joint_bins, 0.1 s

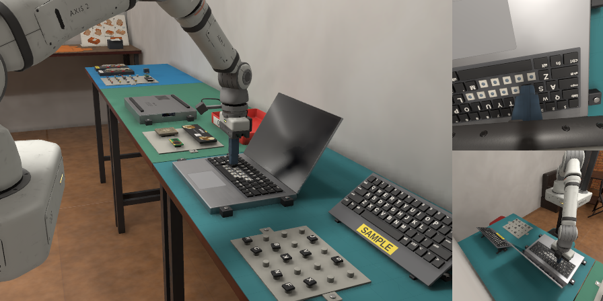R joints -41 64 69 0 47 37, 567 435 840, 0 -1 -100, -7 100 -1, 0. Torso joints 583. Base. Camera 275 -680 1256, 22 92 -32, 97 -23 1

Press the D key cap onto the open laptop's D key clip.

128 129 127 128 128 128 7 128 128 128 128
